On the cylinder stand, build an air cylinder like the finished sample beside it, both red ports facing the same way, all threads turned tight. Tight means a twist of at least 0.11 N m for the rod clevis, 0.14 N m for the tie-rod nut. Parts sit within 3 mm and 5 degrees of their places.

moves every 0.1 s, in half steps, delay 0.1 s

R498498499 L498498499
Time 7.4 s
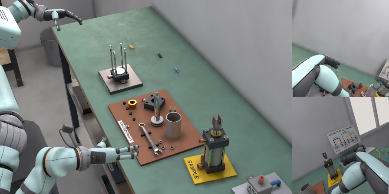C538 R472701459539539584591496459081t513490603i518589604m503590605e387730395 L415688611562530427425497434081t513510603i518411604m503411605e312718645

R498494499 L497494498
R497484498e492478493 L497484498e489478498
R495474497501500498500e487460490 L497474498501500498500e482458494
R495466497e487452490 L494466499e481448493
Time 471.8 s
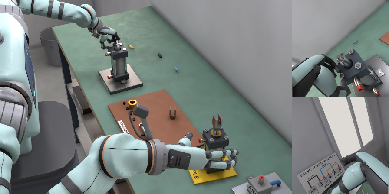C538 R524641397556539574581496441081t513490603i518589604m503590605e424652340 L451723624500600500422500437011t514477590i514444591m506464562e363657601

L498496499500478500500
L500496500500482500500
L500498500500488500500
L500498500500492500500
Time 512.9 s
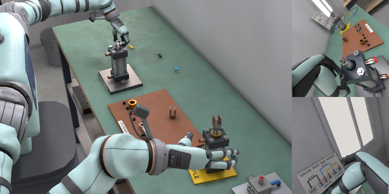C538 R524641397556539574581496441081t513490603i518589604m503590605e424652340 L463723628500600500421500562006t515477591i515452592m505463562e390666602

Lt502480489i504516487
Lt502480489i503518487m500500497
Lt502479488i502519486m500500497
Lt503479488
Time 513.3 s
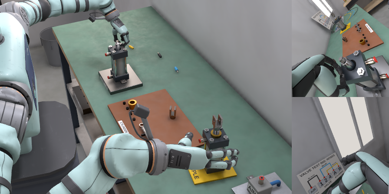C538 R524641397556539574581496441081t513490603i518589604m503590605e424652340 L463723628500600500421500562003t514474590i517453591m505463559e390666603

Li504520485m500500497
hold
L500500500500506500500
L500500500500516500500t504479486m500500498
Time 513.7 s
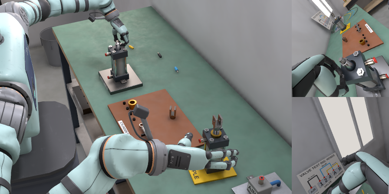C538 R524641397556539574581496441081t513490603i518589604m503590605e424652340 L463723628500600500421500562003t514473591i516453592m505463556e390666603

L500500500500522500500
L500500500500524500500
L500500500500524500500m500499498
L500500500500524500500
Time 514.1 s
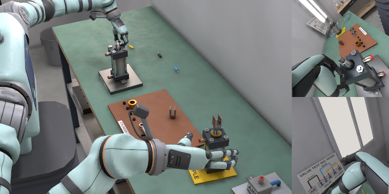C538 R524641397556539574581496441081t513490603i518589604m503590605e424652340 L463723628500600500431500573003t515473591i515452592m505463554e395666602

L501500498500524500500
L501502498502526501500
L498502499500526500500
L498502499500526500500
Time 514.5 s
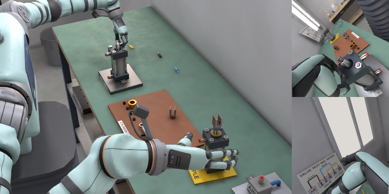C538 R524641397556539574581496441081t513490603i518589604m503590605e424652340 L463723628500600500446500584004t517474591i515452592m505462553e401666601

L499502497500526500500
L498502499500526500500
L497502498500520500500
L497502498
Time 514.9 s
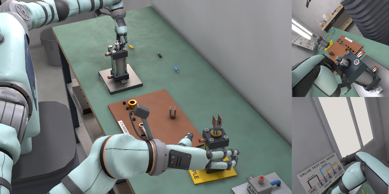C538 R524641397556539574581496441081t513490603i518589604m503590605e424652340 L463723628500600500462500593004t520474591i515452593m505462552e409665600

hold
Lt497479486i505521483
hold
L497498501500500500500
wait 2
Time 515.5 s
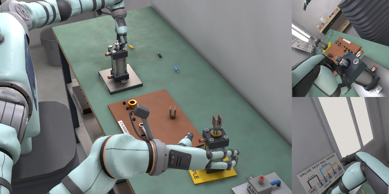C538 R524641397556539574581496441081t513490603i518589604m503590605e424652340 L463722628500600500465500594004t520474591i515452593m505462552e410665599

hold
L497498501500500500500t496479486i505521482
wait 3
Lt498484491i504516488
Lt498495498i501505497
Lt500501500i500499500
Lt500502500
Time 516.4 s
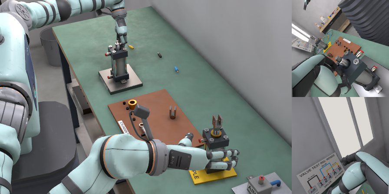C538 R524641397555539574581496441081t513490603i518589604m503590605e424652340 L463722628500600500465500594004t520474591i515452593m505462552e410665600

Lt500503500i500498500
Lt500503500i500498500
Lt499506500i499492499m500501502
Lt497503500i499491499m500500505
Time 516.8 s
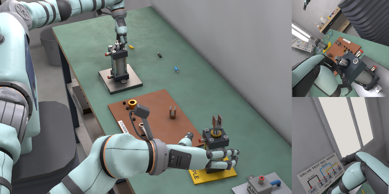C538 R525641397555539574581496441081t513490603i518589604m503590605e424652340 L463723628500600500465500594008t520477591i515449593m505462553e410665599

Lt496501500i499494499m500500506
Lt496499500i500499500m500500505
Lm500500505
Lt498499500m500501504
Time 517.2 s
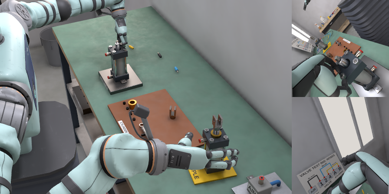C538 R524641397555539574581496441081t513490603i518589604m503590605e424652340 L463723628500600500465500594013t516479591i514442592m505463559e410665599

hold
hold
L498482499500502500500
L499464497
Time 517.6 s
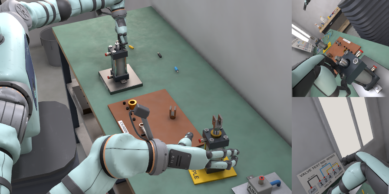C538 R524641397555539574581496441081t513490603i518589604m503590605e424652340 L463722628500600500465500594012t514478591i514443592m505464562e410665599

L498448496
L496440495500496500500
L493454491500486500500
L490474485500476500500
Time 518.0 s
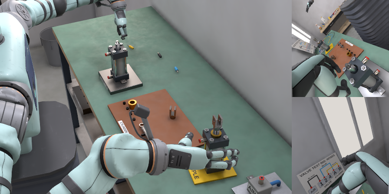C538 R525641397555539574581496441081t513490603i518589604m503590605e424652340 L463712628500600501463499593012t514478591i514443592m505464562e406662602

L489488480498470499500
L488494477498466499500
L487496474498464499500
L487498474498464499500
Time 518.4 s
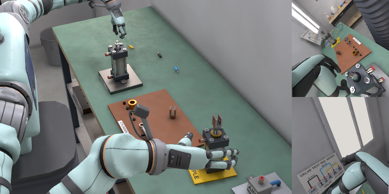C538 R524641397555539574581496441081t513490603i518589604m503590605e424652340 L461710623499600501442499582012t514478591i514443592m505464562e392661604

L487498474500466500500
L487498474500466500500
L489498475499466497500
L490500478499468497500
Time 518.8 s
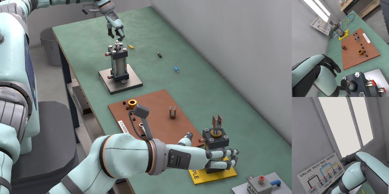C538 R524641397556539574581496441081t513490603i518589604m503590605e424652340 L459710617499600501422499563012t514478591i514443592m505464562e379658604

L491504483498474499500
L494508487498480499500
L496518491500488500500e489498498
L497530494e501512498
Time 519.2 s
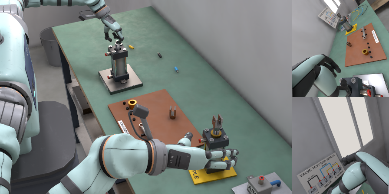C538 R524641397556539574581496441081t513490603i518589604m503590605e424652340 L457711614500600500412500547012t514478591i514443592m505464562e371655604

L499534497e502520497
L500536500
L500532500
L498526499
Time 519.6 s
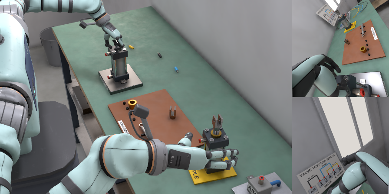C538 R524641397556539574581496441081t513490603i518589604m503590605e424652340 L457720613500600500412500547012t514478591i514443592m505464562e371659603

L498514499
hold
hold
Lt500498500i500503500
Lt500496500i500506500
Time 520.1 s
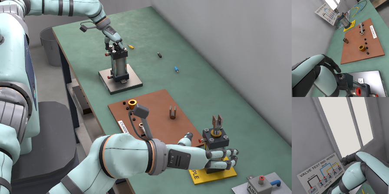C538 R524641397556539574581496441081t513490603i518589604m503590605e424652340 L457723613500600500412500547012t514478591i514443592m505464562e372662602

Li501506500
Lt501497499i501506499
Li501506499
Lt500503500i501505500
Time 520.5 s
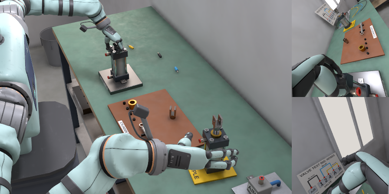C538 R524641397556539574581496441081t513490603i518589604m503590605e424652340 L457723613500600500412500547005t515474591i515450592m505464562e372662602

Lt500499499i500503499
Lt501490495i502510493m500500498
Lt502482490i504516487m500500497
Lt502481489i504518486
Lt502480488i504520485m500500497
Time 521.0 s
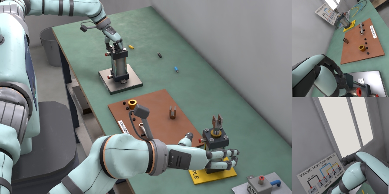C538 R524641397556539574581496441081t513490603i518589604m503590605e424652340 L457723613500600500412500547003t515474590i516452592m505464561e372662602

Lt503479488i505520485m500500497
hold
Lm500500497
hold
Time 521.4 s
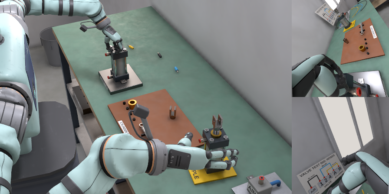C538 R524641397556539574581496441081t513490603i518589604m503590605e424652340 L457723613500600500412500547003t515473590i515452592m505464557e372662602

L500498500500502500500
L500498500500510500500m500500498
L500500500498520499500
L500500500500524500500
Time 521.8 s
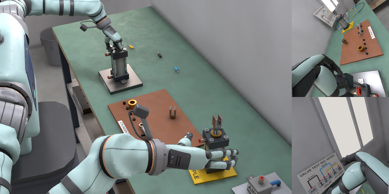C538 R524641397556539574581496441081t513490603i518589604m503590605e424652340 L457723613500600500413500550003t515473591i515452592m506464555e372662602

L498500499500524500500
L499500497500524500500m500499499
L499500497500524500500
L499500497500524500500
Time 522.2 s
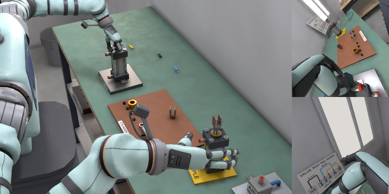C538 R524641397556539574581496441081t513490603i518589604m503590605e424652340 L457723613500600500426500567003t517473590i515452592m506463553e376664602

L499500497500524500500
L499500497500524500500
L499502497500526500500
L498502496500526500500
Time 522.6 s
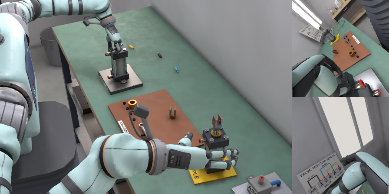C538 R524641397556539574581496441081t513490603i518589604m503590605e424652340 L457723613500600500439500579003t518473591i515452593m505463553e381665603

L498502496500524500500
L497502498500514500500t498479487i505521483
hold
L497502498
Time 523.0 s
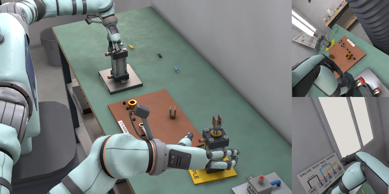C538 R524641397556539574581496441081t513490603i518589604m503590605e424652340 L457723613500600500450500586003t519473591i515452593m505463553e385666603

hold
L498498499500500500500
hold
hold
Lt496479486i505521482
L498498499500500500500
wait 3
Lt498480488i505521484
Lt497490495i502511493
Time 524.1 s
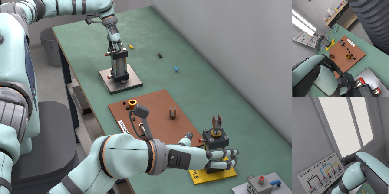C538 R524641397556539574581496441081t513490603i518589604m503590605e424652340 L457722613500600500449500586003t519473591i515452593m506463553e385666603

Lt500501500i500501500
Li499499500
Lt500502500i497498500
Lt500503500i499497500
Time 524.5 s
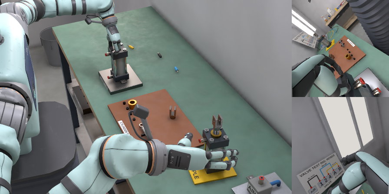C538 R524641397556539574581496441081t513490603i518589604m503590605e424652340 L457722613500600500449500586005t518474591i516451593m506463553e384666603

Lt500504500i499496500
Lt498505500i498492499m500501504
L500496500t497502500i499494499m500500505
Lt497500500m500500506
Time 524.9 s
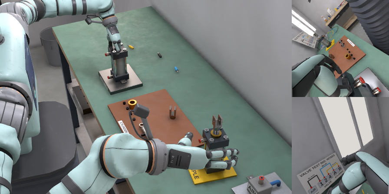C538 R524641397556539574581496441081t513490603i518589604m503590605e424652340 L457723613500600500449500586012t518479591i514445592m506463555e385666602

Lm500500505
Lt499499500m500500504
Li500501500m500500503
Lt499500500
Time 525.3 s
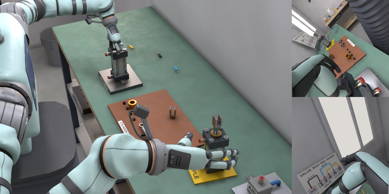C538 R524641397556539574581496441081t513490603i518589604m503590605e424652340 L457722613500600500449500586012t515478591i514443592m506463560e385666603

hold
hold
L498488499500502500500
L498472499
L499452497
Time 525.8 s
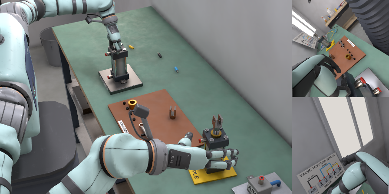C538 R524641397556539574581496441081t513490603i518589604m503590605e424652340 L457721613500600500450500587012t514478591i514444592m506463562e385666603

L498436499
L500436500
L500450500500498500500
L498468499
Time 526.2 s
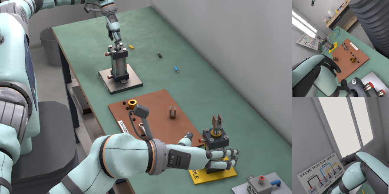C538 R524641397556539574581496441081t513490603i518589604m503590605e424652340 L457709613500600500450500586012t514478591i514444592m505463562e383659605

hold
L500496500
hold
hold
